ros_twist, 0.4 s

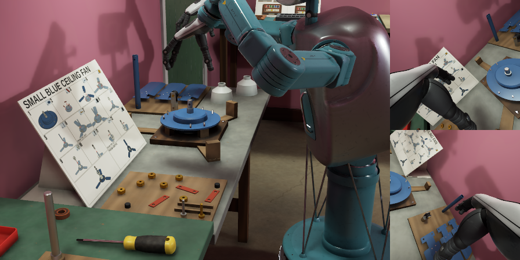R 537 -232 272, 0 0 -100, 97 26 0, 96, tips 15 -12 123, 21 106 124, 4 106 125. L 537 227 272, 0 0 -100, -97 26 0, 96, tips 15 12 123, 21 -106 124, 4 -106 125. Base. Camera 459 1619 616, 4 -93 -36, -100 -4 -2

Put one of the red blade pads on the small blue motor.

right_twist: {linear: {x: 0.000, y: 0.000, z: 0.000}, angular: {x: 0.00, y: 0.00, z: 0.00}}
right_gripper: {position: 0.096}
right_thumb: {thumb_x: 0.000, thumb_y: 0.000, thumb_z: 0.000}
right_index: {index_x: 0.000, index_y: 0.000, index_z: 0.000}
right_middle: {middle_x: 0.000, middle_y: 0.000, middle_z: 0.000}
left_twist: {linear: {x: 0.000, y: 0.000, z: 0.000}, angular: {x: 0.00, y: 0.00, z: 0.00}}
left_gripper: {position: 0.096}
left_thumb: {thumb_x: 0.000, thumb_y: 0.000, thumb_z: 0.000}
left_index: {index_x: 0.000, index_y: 0.000, index_z: 0.000}
left_middle: {middle_x: 0.000, middle_y: 0.000, middle_z: 0.000}
cmd_vel: {linear: {x: 0.002, y: -0.030}, angular: {z: -0.013}}
